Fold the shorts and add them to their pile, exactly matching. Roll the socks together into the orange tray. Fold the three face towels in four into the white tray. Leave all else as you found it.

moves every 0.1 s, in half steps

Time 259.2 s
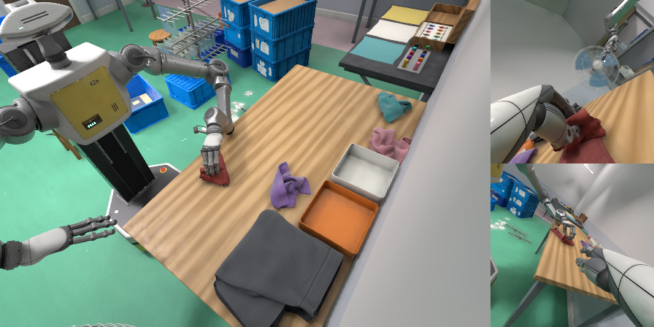C551 R374666316517598512580479556039t530605601i529655604m505666610r482653610e265603315 L456684395502573432498568573004t518457632i524436635m506435635r489439632e452664533

Lt500490496r500501499
Lt500490496
Lt500490496
Lt500490496
L498498501t500490496
Lt500490496
Lt500490496
Lt500490496
Lt500490496
Lt500490497
Lt500490497
Lt500490496
Lt500490496
Lt500490496
Lt500490496
Lt500490496
Lt500490496
Lt500490496
Lt500490497
Lt500490497
Lt500490496
Lt500490496
Lt500490496
Lt500490496
Lt500490496
Lt500490496
Lt500490496
Lt500490497
Lt500490497
Lt500490496
Lt500490496
Lt500490496
Lt500490496
Lt500490496
Lt500490496
Lt500490496
Lt500490497
Lt500490497
Lt500490496
Lt500490496
Lt500490496
L498498505498498501500t500490496
L498498512t500490496
L499498518498496501500t500490496
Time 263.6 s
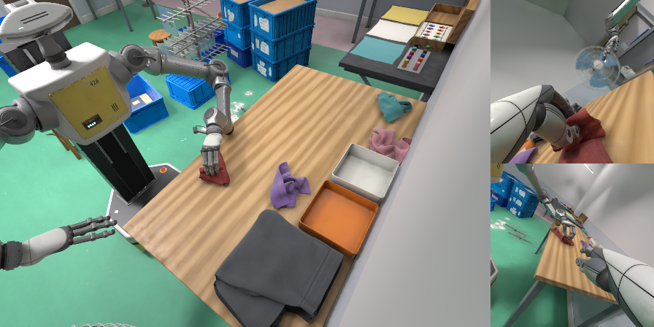C551 R374666316517598512580479556039t530605601i529655604m505666610r482653610e265603315 L456685396502573432497569573005t518457632i524436635m506435635r489439631e452664534

L498498520497494499500t500490496
L499498518t500491497i500508498
Lt499498499i500503499m500501499r500497500
L500498504t498507501i500497500m501497500r500492500
Lt498511502i500494500m501496500r500491500
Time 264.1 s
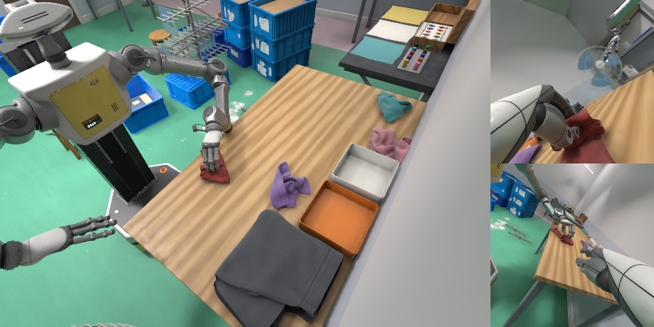C551 R374666316517598512580479556039t530605601i529655604m505666610r482653610e265603315 L456684399505572431496569572006t517458632i525436635m506434635r489438631e450664537

Lt498511502i500494501m500496501
Lt499506501m500498500
Li500499500m500499500
hold
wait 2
L498498501503500501500t500499500
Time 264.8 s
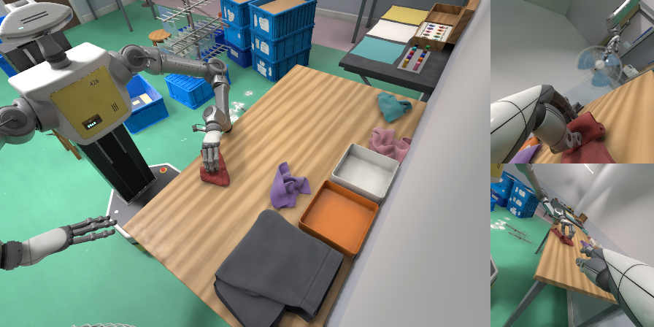C551 R374666316517598512580479556039t530605601i529655604m505666610r482653610e265603315 L456684399505572431496569572022t515469634i525430635m507430635r489430631e450664537

L496496502512500502500
L496494502520500500500
L498494505527500501500
L500494509531500502500
L503494512533500501500
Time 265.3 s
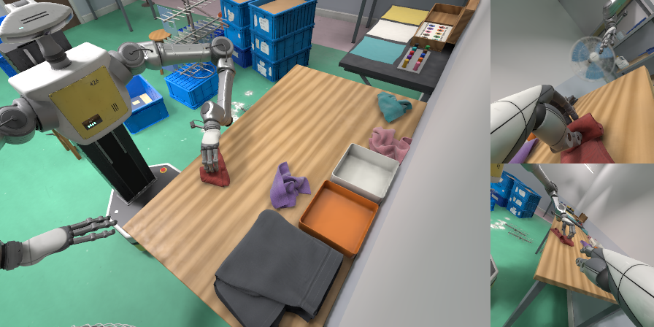C551 R374666316517598512580479556039t530605601i529655604m505666610r482653610e264603315 L455684400504582442495558581022t515468634i525430635m507430635r489430631e463633531

L501496513531500502500t500501500i500499500m500499500r500499500
L500498511527500501500
L500498511522500501500t500503500i500498500m500498500r500498500
L498498510520500500500
L498500510520500500500t500503500i500498500m500498500r500497500
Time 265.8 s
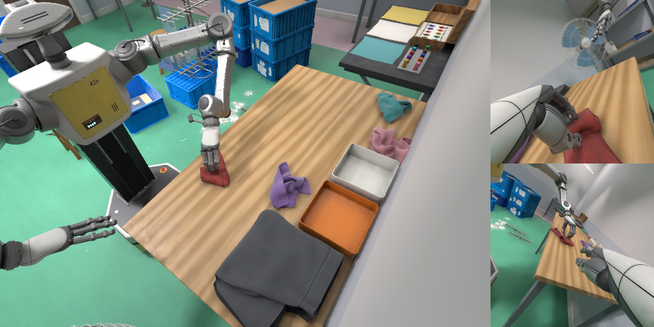C551 R374666316517598512580479556039t530605601i529655604m505666610r482653610e265603315 L455684403502593464494536593026t515471634i525428635m507428635r489428631e467607520

L499500507520500500500r500498500
L499500507520500500500t500502500i500497500m500497500r500497500
L500498509520500500500t500502500
L497498508520500502500t500502500i500498500m500497500r500498500
L499498507522500501500t500502500i500498500r500498500
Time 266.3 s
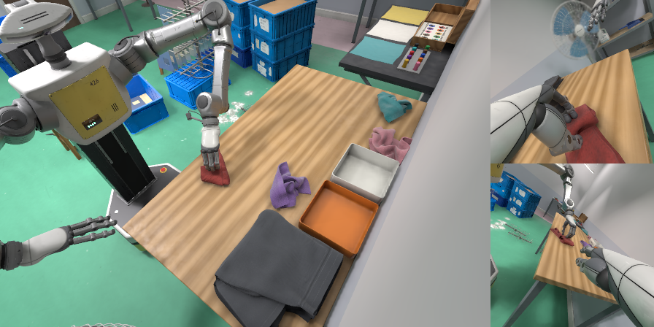C551 R374666316517598512580479556039t530605601i529655604m505666610r482653610e264603315 L455685405501598479494521598032t515473634i525425635m507425635r489424631e466590510

L499500507522500499500t500503500i500498500m500498500r500498500
L500498504517500499500i500497500m500498500r500498500
L499496503t500503500m500498500r500498500
L499492503i500498500m500498500r500498500
L499488503497500499500t500503500i500498500m500498500r500497500
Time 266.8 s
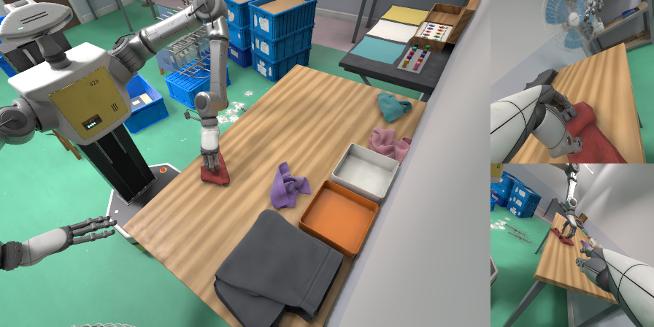C551 R374666316517598512580479556039t530605601i529655604m505666610r482653610e264603315 L455685406501600492494508599039t514477634i525421635m507421635r489421631e463580501

L500484500494500501500i500498500m500498500
L500482496494500501500t500502500i500498500m500498500r500498500
L500486491t499503500i500497500m500497500r500497500
L499488487r500498500
L499490483502500499500t499504500i500496500m500496500r500496500
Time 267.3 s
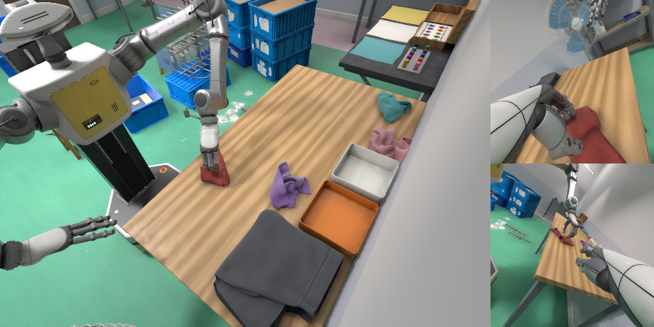C551 R374666316517598512580479556039t530605601i529655604m505666610r482653610e264603315 L455681405501599489494511599046t514480634i525418635m507418635r489417631e463580502

L502490484t500502500i500498500m500498500r500498500
L501490487502500499500t499504500i500496500m500495500r500495500
L500494491
hold
L498498501500500500500i500499500
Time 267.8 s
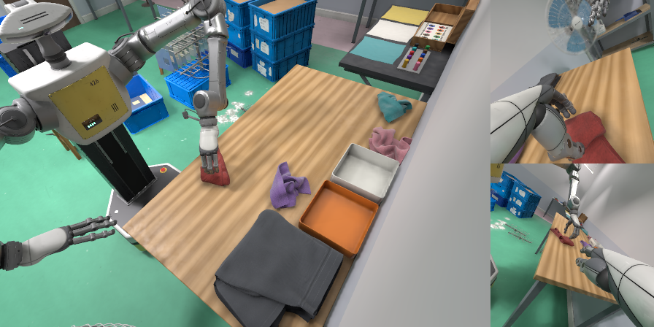C551 R374666316517598512580479556039t530605601i529655604m505666610r482653610e264603315 L456680401501600491494509599056t513485634i525413635m507412635r489412631e462577498

Lt500501500
hold
hold
L501498502
Le504510505
Le507518512
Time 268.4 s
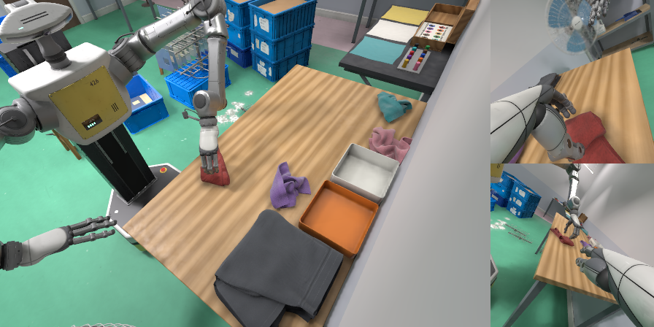C551 R374666316517598512580479556039t530605601i529655604m505666610r482653610e264603315 L456680401501600491494509599057t513486634i525413635m507412635r489411631e462577498

L499498503e509522516
Le510526522
L499498503500500500500e510530524
Le511538521
Le513542525
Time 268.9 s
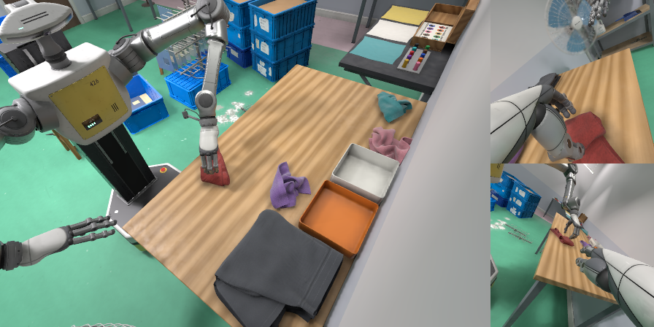C551 R374666316517598512580479556039t530605601i529655604m505666610r482653610e264603315 L456679401500600491494509599057t513486634i525413635m507412635r489411631e465584504

Le513552525
Le513556529
Le513564529
Le512572528
L499500503e510576528
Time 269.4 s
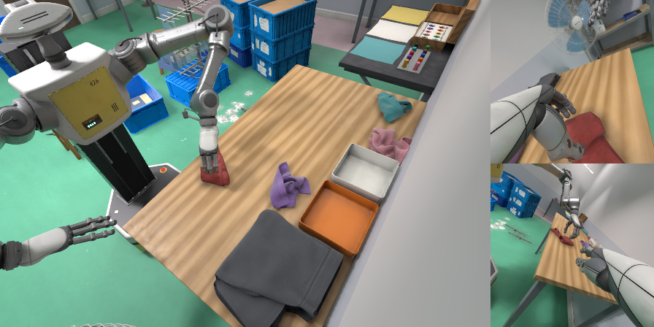C551 R374666316517598512580479556039t530605601i529655604m505666610r482653610e264603315 L455679401500600491494509599057t513486634i525413635m507412635r489411631e468598512

Le508582523
Le505590522
Re504502498 Le502594519
Le498600512
Le494604507
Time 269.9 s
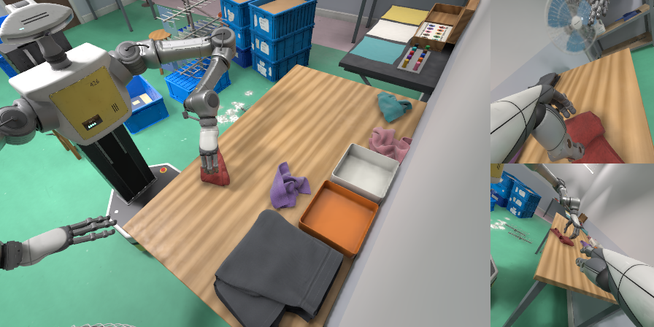C551 R374666316517598512580479556039t530605601i529655604m505666610r482653610e264603316 L455680401500600491494509599057t513486634i525413635m507412635r489411631e468621518

Le493586503
hold
Le498516496
hold
hold
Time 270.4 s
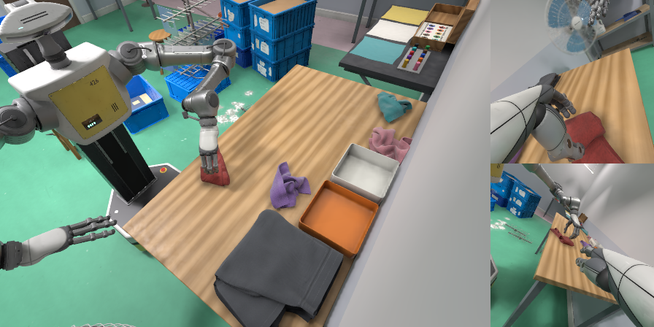C551 R374666316517598512580479556039t530605601i529655604m505666610r482653610e265602315 L455680401501600491494509599057t513486634i525413635m507412635r489411631e467633518

L498500494502504499500t500501500i500498500m500499500r500499500
L494500485506506499500t500502500
L492502475509508500500t499504500i500496500m500497500r500496500
L490504472509510500500t500501500i500499500m500499500r500499500
L491506474511508500500t499504500i500496500m500496500r500496500
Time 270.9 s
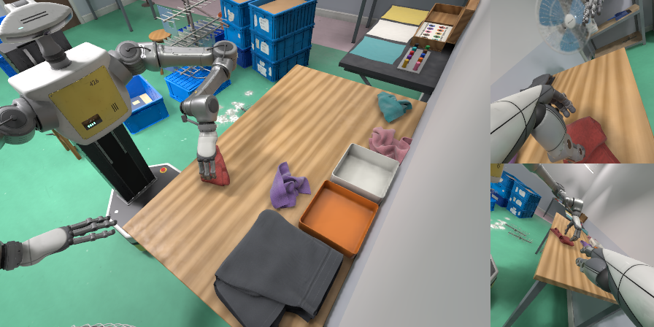C551 R374666316517598512580479556039t530605601i529655604m505666610r482653610e265602315 L454681396500600497500503600063t512489634i525409635m507410635r489409631e469632511

L493506479511506500500
L497508488511504500500
L498510494513502499500t500501500
L498514496513500501500
L498516496514500498500
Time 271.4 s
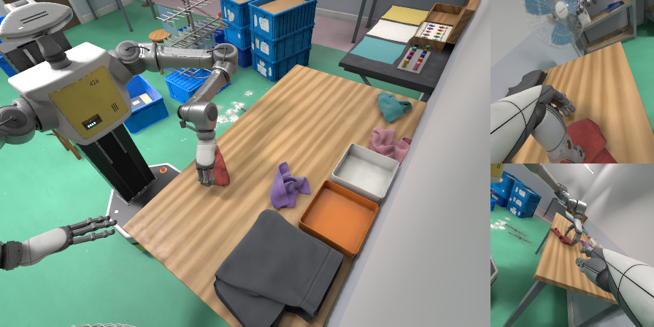C551 R374666316517598512580479556039t530605601i529655604m505666610r482653610e265602316 L453684393500600509503491600069t512492634i525406635m507407635r489406631e470630501

L499516498513500499500
L499514498511500500500t500499500i500501500m500501500r500501500
L500510500509500500500
L498510501508500499500i500502500
L498510501506500499500t500497500i500503500r500504500
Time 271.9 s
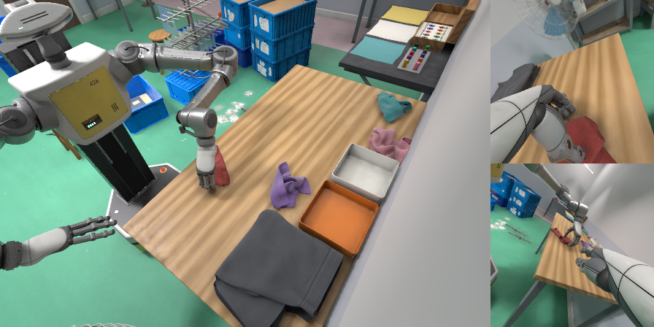C551 R374666316517598512580479556039t530605601i529655604m505666610r482653610e265602316 L453688393501598518503482598067t512491634i525408635m507408635r489407631e470630496

L501508502504500500500t500492500i500505500m500502500r500506500
L501506502504500500500t500501500i500501500m499500500r500501500
L500504500506500498500t500496500i500503500m500503500r500502500
L498500501506500499500t500499500i500501500m500502500
L499498503506500499500t501496500i500503500m500505500r500503500
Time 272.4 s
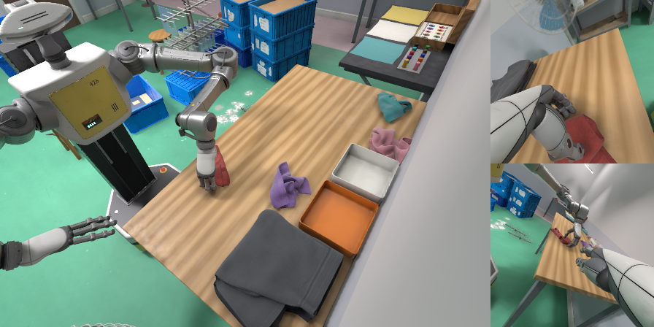C551 R374666316517598512580479556039t530605601i529655604m505666610r482653610e265602316 L453689392501597523503477597059t512487634i525412635m507410635r489411631e470629492

L501500506506500499500t501496500i500503500m500505500r500503500
L500500509506500499500m500501500r500505500
L500500509509500500500t500500499i500501500m500501500r500501500
L500498509509500500500t500498500i500504500m500504500r500503500
L500500511508500499500t501496500i500505500m500505500r500505500
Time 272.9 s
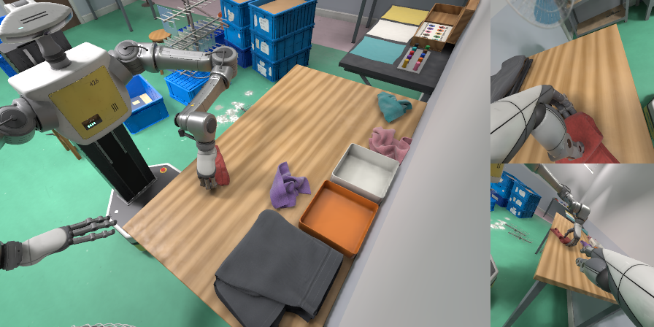C551 R374666316517598512580479556039t530605601i529655604m505666610r482653610e265602316 L453689394501595530503470595050t513483634i525417635m507416635r489416631e470628490

L500500511508500499500t501494500i500505500m500506500
L498500512511500500500i500505500m500505500r500505500
L500500511511500500500t501495500i500504500m500505500r500505500
L500500509511500500500t501493500i500504500m500505500r500505500
L500498509511500500500t501496500i500504500m500505500r500505500
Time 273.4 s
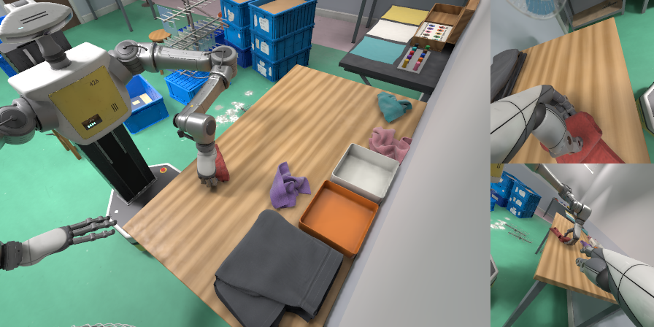C551 R374666316517598512580479556039t530605601i529655604m505666610r482653610e265602316 L453689397501592539503461592034t514475634i525424635m507424635r489425631e470626488

L499500507513500499500t501496500i500504500m500505500r500505500
L501500506514500498500t501497500i500504500m500505500r500505500
L500500504515500500500t501496500i500504500m500505500r500505500
L499500503517500499500t501496500i500504500m500505500r500505500
L500500504517500499500t501496500i500504500m500504500
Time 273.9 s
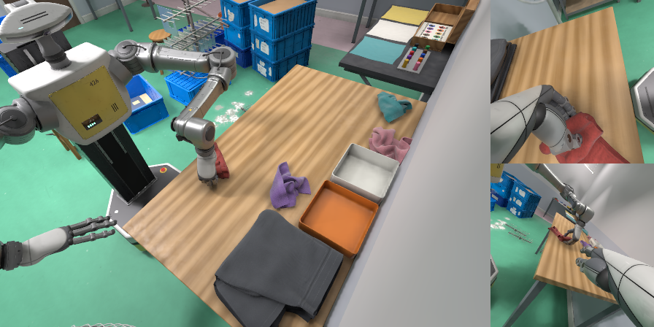C551 R374666316517598512580479556039t530605601i529655604m505666610r482653610e265602316 L453690398501587550502450587024t515471634i525430635m506431636r489432632e470624481

L500500504515500500500t501496500i500504500m500505500r500503500
L500500504511500500500t501496500i500504500r500502500
L500500504508500499500t501496500i500505500m500504499r500503500
L498498505502500499500t501495500i500505500m500504499r500504500
L499498507t501495500i500505500m500505500r500505500
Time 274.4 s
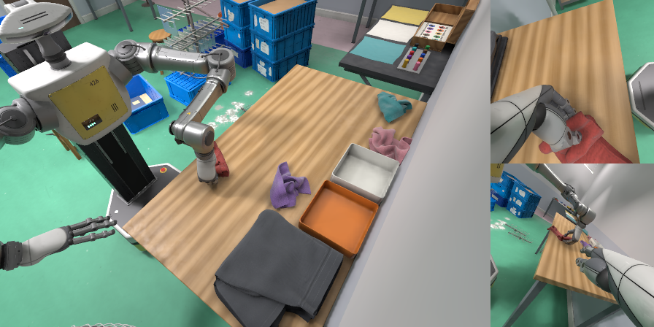C551 R374666316517598512580479556039t530605601i529655604m505666610r482653610e265602316 L453690399502582557502443582013t516466635i525437636m507437635r489437632e469622477

L501500506496500500500t501494500i500505500m500505500r500506500
L501500506496500500500t501493500i500506500m500506500r500506500
Lt501497499i500507499m500507499r500506499
Li499508499m500507499r500506499
Li499508499m500508499r500506500
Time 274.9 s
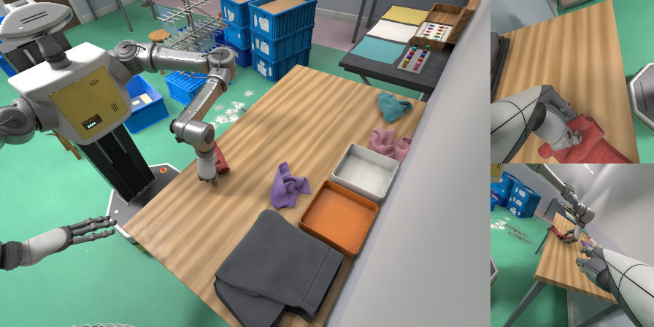C551 R374666316517598512580479556039t530605601i529655604m505666610r482653610e265602316 L453690399502583556502444583010t515469635i526443636m507443637r489445631e469623479

Lt501493499m500505499
Lt502485497i498506498m499504498
Lt503477494i498508497m499505496r500502499
Lt503472492i497510496m499507496
Lt503473492
Lt503474492
Lt503474492
Lt503474492
Lt503474492
Lt503474492
Lt503474492
Lt503474492
Lt503474492
L501498502498500501500t503474492
L501494502494498501500t503474492
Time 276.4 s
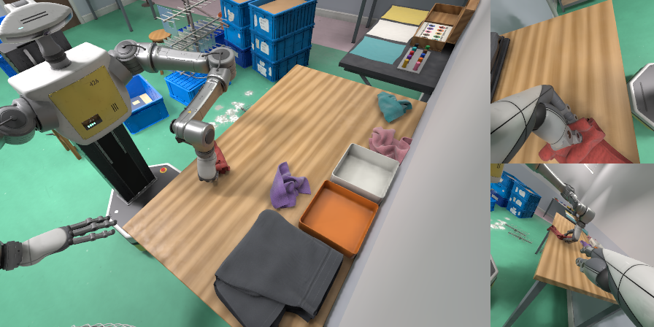C551 R374666316517598512580479556039t530605601i529655604m505666610r482653610e265602316 L453690399502583555502445583007t515468636i524446635m506444636r489447632e469623479

L501490502487496501500t503474492
L500488500485496500500t503474492
L500486500482496499500t503474492
L499486498482496499500t503474492
L499486498478498501500t503474492
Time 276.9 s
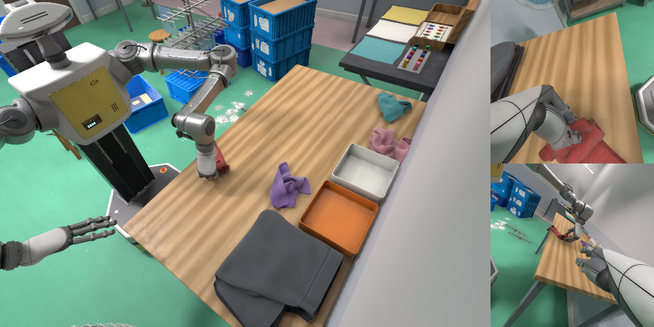C551 R374666316517598512580479556039t530605601i529655604m505666610r482653610e265602316 L454687398500590544499456590007t515468636i524446636m506444636r489447632e470623485

L499486498477498501500t503474492
L502484499474496500500t503474492
L500484500473496499500t503474492
L501484497471496499500t503474492
L501486497471498499500t503474492e499514542
